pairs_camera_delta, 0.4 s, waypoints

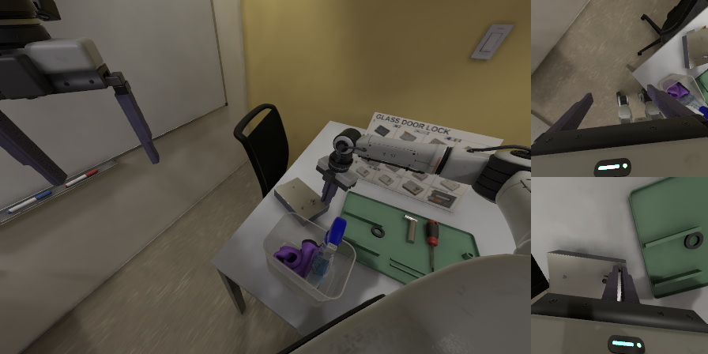R 232 88 681, 0 73 68, 55 57 -61, 7. L -266 -21 299, 0 73 68, 92 -27 29, 128. Base. Head -23 43. Camera 596, 0 -73 -68

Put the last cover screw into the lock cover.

R: position x=+0 y=-1 z=+1 rotation rx=-0.2 ry=-0.1 rz=+0.1 grip=-7 | L: position x=+0 y=+0 z=+0 | base forward=+0 left=+0 turn_left=+0.0
